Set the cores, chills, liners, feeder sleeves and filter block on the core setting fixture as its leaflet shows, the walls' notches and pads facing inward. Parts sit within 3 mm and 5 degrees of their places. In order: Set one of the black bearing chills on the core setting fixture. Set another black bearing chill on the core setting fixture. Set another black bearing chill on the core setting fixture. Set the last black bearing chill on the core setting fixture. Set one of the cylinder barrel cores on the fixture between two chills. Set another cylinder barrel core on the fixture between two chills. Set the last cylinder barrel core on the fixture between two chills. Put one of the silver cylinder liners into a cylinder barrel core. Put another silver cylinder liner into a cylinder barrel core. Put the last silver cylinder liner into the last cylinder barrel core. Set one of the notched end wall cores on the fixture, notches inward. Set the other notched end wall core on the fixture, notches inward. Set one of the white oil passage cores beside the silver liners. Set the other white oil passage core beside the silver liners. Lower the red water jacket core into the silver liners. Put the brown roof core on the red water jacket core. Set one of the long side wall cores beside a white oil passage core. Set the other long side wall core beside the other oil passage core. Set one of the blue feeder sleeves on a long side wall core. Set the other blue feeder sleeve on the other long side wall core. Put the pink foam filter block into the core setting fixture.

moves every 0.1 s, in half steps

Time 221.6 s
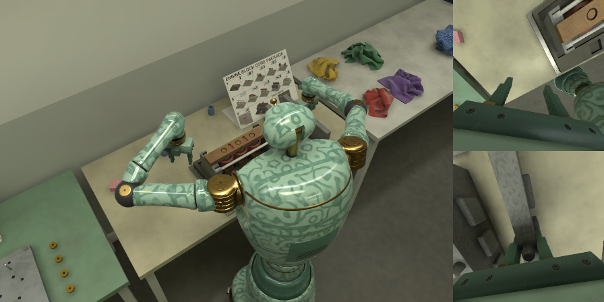C549 R593830592498600501584501554028e631763530 L449779478499600499598500482064e414746419

R498480498
R498458498
R498424500
R496396500
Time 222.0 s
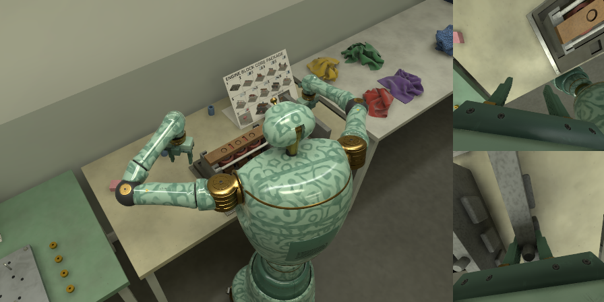C549 R593827592499600499584501554028e632761530 L449779479499600499598501482064e414746419

R487370492504494501500e518442502
R477370479504488501500e520442500
R463382464504478503500e518448498
R452400452502470504500e510458499
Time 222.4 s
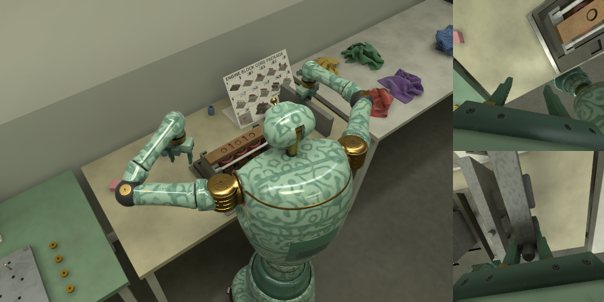C549 R589803587499600500579501561028e635750530 L449779479499600499598500482064e414746419

R442410441502466502500e504462500
R436420435502464502500e502464498
R435430433502462504500e492468503
R435436433502464504500e488470503
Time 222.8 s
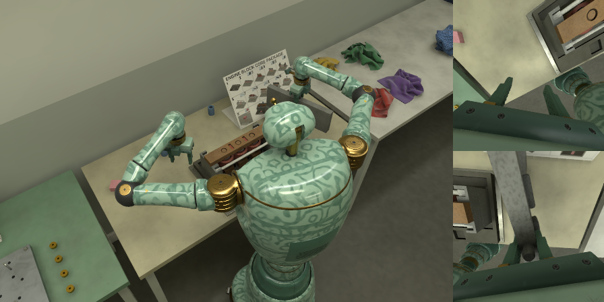C549 R576790574499600499560502580028e635744530 L449779478499600499598500482064e414746419

R435444433502464502500e481474506
R435448431500462502500e477474507
R435452431500462502500e473476507
R435456431502464502500e467476508
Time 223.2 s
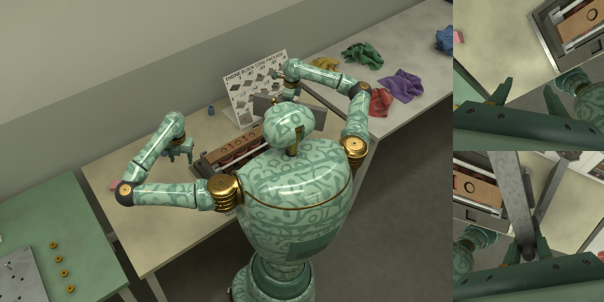C549 R563782559498600498535502594028e630740532 L449779479499600499598500482064e414746419

R437462431502464502500e463478509
R437466431500462502500e457482509
R439470433500464502500e457480507
R437474433500464502500e449486508
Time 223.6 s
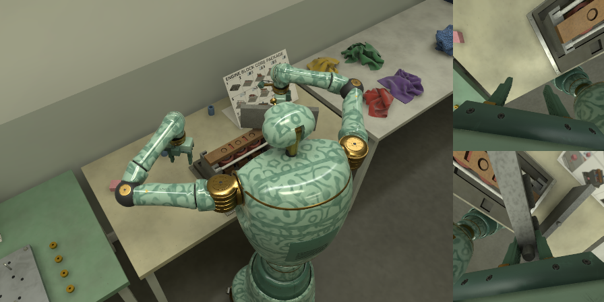C549 R550779545498600498508502600028e621738534 L449779478499600499598500482064e414746419

R439480431500464500500e446486507
R439486431500464500500e442490505
R439490431500464502500e440496503
R441498431498464500500e436502502
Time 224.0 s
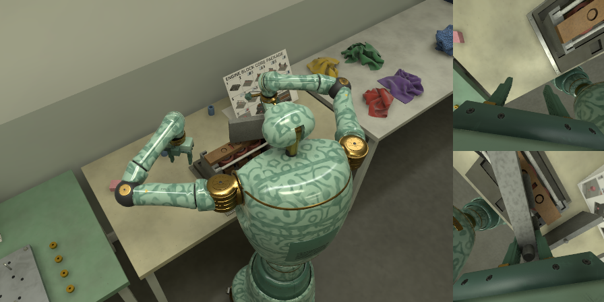C549 R536778531498600498480502598028e608738535 L449779478499600499598500482064e414746419

R441506431498464500500e429506499
R439514433500464500500e431516496
R442532435500464500500e433530494
R450550442500468500500e438544492
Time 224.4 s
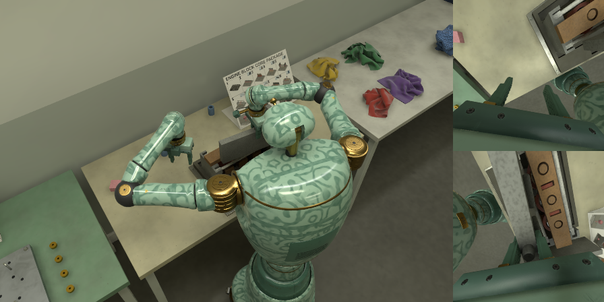C549 R525783518499600497456502590028e593743535 L449779478499600499598500482064e414746419

R465570458500480500500e459562491
R481582474500490498500e474570489
R495582489e491566489
R501574496e503558490
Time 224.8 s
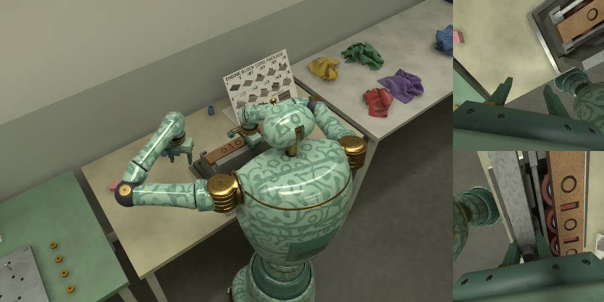C549 R517804510499600497444502583028e587760532 L449779478499600499598500482064e414746419

R504556500500500498500e505542491
R504534500e503526496
R502512500e502508498
R502498500e500498500
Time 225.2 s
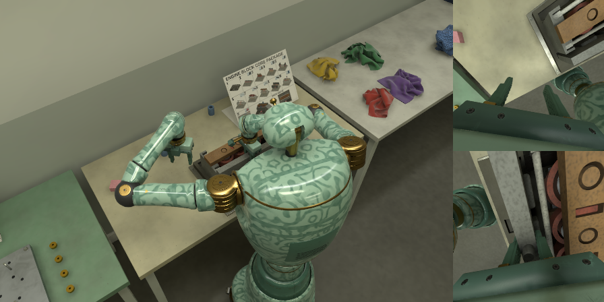C549 R518815511500600496444503583028e588768530 L449779478499600499598500482064e414746419

Re500492502
R502488498e500492504
Re500492504
Re500492502
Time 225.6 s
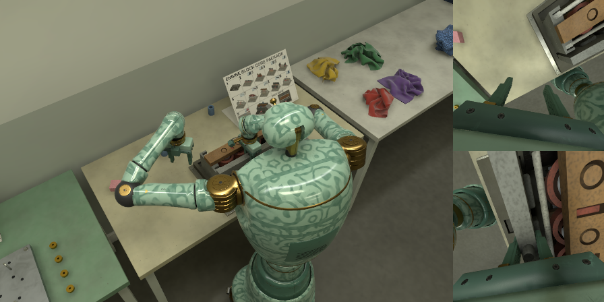C549 R518816511500600497444503583028e588769530 L449779478499600499598500482064e414746419

Re500490502
Re500490502
Re500490504
Re500490504
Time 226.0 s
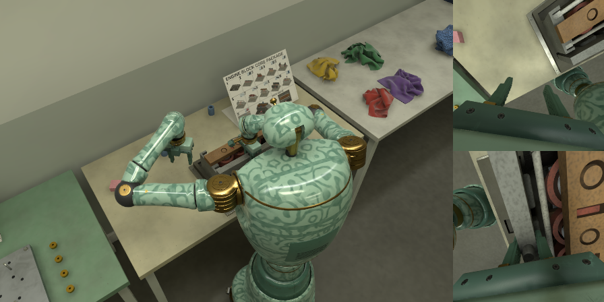C549 R518816511500600496444503583028e588769530 L449779478499600499598500482064e414746419

Re500492504
R504488501504500501500e504492503
R506492501506500503500e508494503
R504498501e506500501
